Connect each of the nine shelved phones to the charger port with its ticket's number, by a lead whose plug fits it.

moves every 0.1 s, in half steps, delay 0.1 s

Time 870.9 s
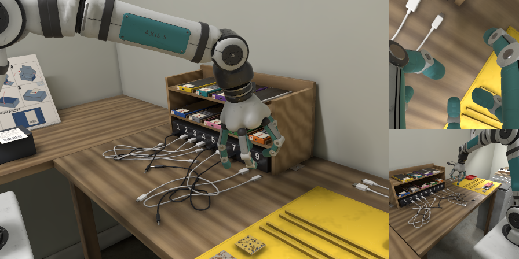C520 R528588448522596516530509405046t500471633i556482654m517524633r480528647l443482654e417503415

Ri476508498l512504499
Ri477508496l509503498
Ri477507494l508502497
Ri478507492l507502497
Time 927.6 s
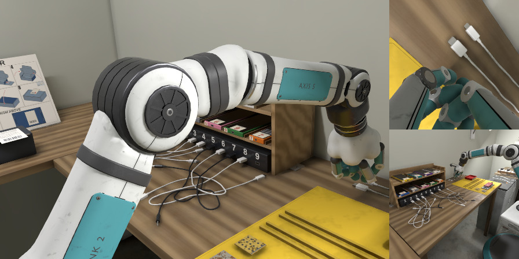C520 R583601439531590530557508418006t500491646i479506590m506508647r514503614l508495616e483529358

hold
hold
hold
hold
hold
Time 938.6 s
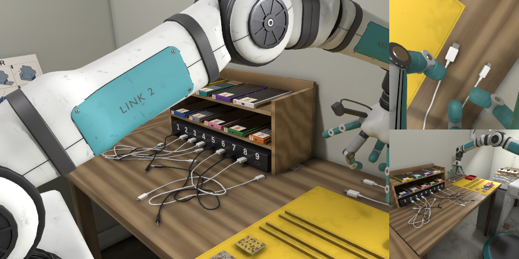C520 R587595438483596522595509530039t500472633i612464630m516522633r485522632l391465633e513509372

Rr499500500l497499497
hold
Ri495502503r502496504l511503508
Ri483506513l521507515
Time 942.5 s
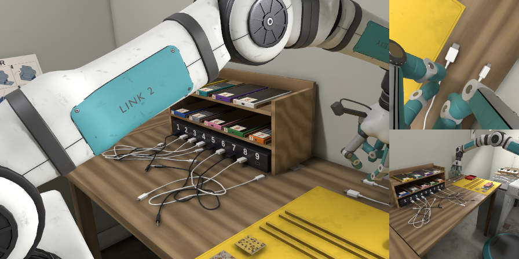C520 R587595438483596522595509530037t500472632i480506593m516522633r486520647l477493646e513509372

Rr511485487l518506487
Rr510485486l517506486
Rr508485485l515507485
Rr506484484l514509484
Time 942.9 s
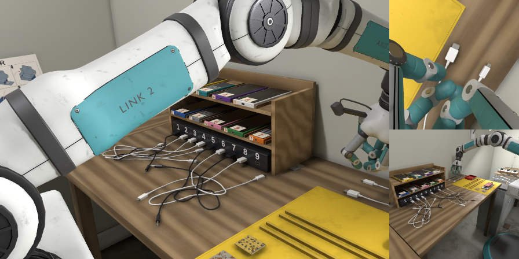C520 R587595438483596522595509530025t500472632i480506593m516522633r501506634l499495633e513509372

Rr504484484l512510484
Rr503484484l511512483
Rr501484483l510512483
R499500497502500501500r501484483l510513483
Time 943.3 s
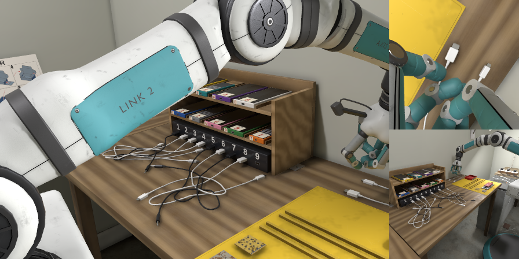C520 R587595438483596522595509530027t500472633i480506593m516522633r510502626l507492625e513509372

R500516496507500508500r500484483l509514483
R501534494514500517500r499484483l508514483
R503542495516500520500r498484483l508514483
R500538496514500519500r498484483l508514483
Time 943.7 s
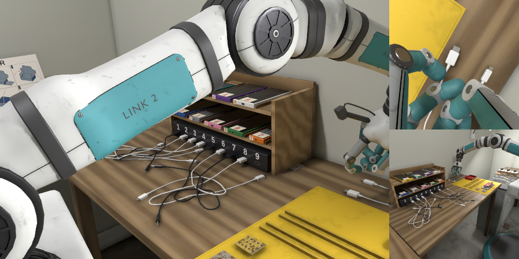C520 R587599438477594527594514531029t500472632i480506593m516522633r513501621l510492620e516514371

R499524497509500512500r498484483l507514483
hold
Rr497484483l507514483
hold
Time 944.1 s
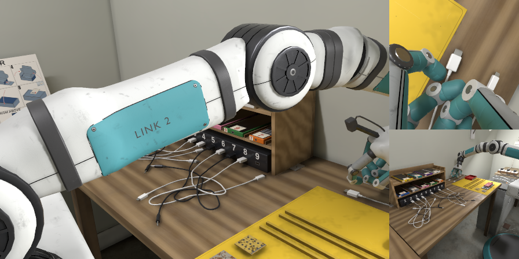C520 R587605438469589533592521532030t500472632i480506593m516522633r513501618l511491618e520523370

Rr498487488l505512487
Ri500500501r498487488
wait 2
Rm496494502
hold
Rm492489491
Rm492489491
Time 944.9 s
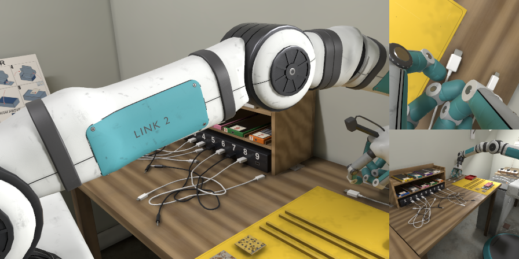C520 R587605438469589533592520532027t500472632i480507592m514519635r514501618l511491617e520523370

Rm492490490
Rm493490490r498488487l505512488
Rm493490490
Rm492491490l505512488
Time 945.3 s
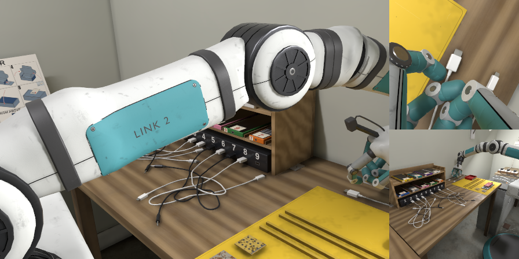C520 R587605438469589533592520532022t500472632i479507591m510512630r514500616l511490615e520523370

Rm492491490l505512488
Rm492491490
Rr497488488l505511488
Rm492491490
R497500498m496496496r499495495l502505495
R495508502
R490518506
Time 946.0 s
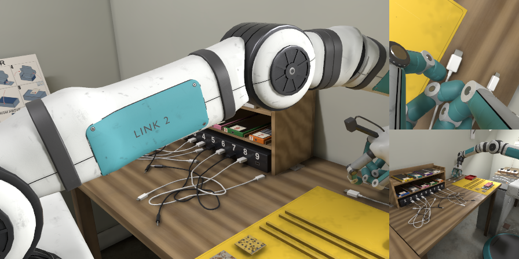C520 R586605438469589533592520532021t500472632i479507591m509510630r513500616l511490615e519522370

R487530511
R486534513502502501500
R488530509
R492520502
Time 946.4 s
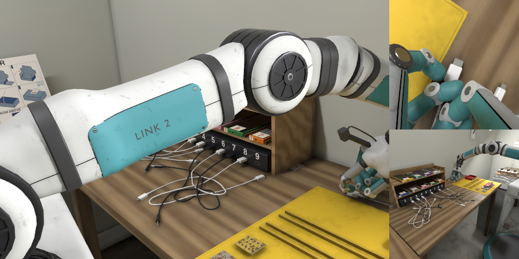C520 R584613441469589534593521531021t500472632i479507591m509511630r513500616l511490615e519525372

R496512500
R498506499
hold
hold
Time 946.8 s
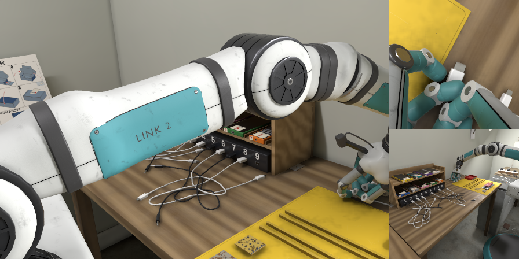C520 R583615441469589534593521532021t500472632i479507591m509511630r513500616l511490615e519526372

hold
Rt500504503
hold
Rt500507499
Rt500510496
Rt500510496
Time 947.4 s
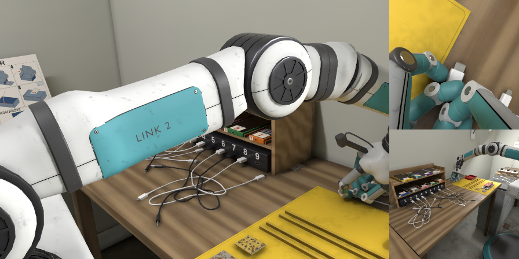C520 R583615441469589534593521532017t500478634i479507591m509511630r513500616l511490615e519526372

Rt500509495
Rt500509495m496496496
Rt500509495m496496496
Rt500509495
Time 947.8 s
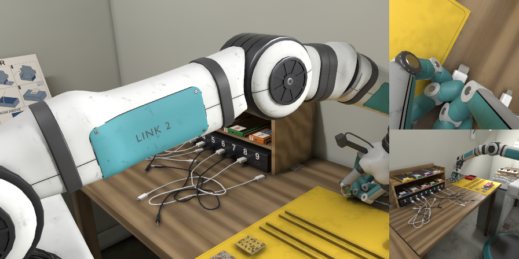C520 R583615441469589534593521532014t500484632i479507591m509512631r513501616l511490615e519526372

Rt500509495m497496496
Rt500509495
hold
Rt500509495
hold
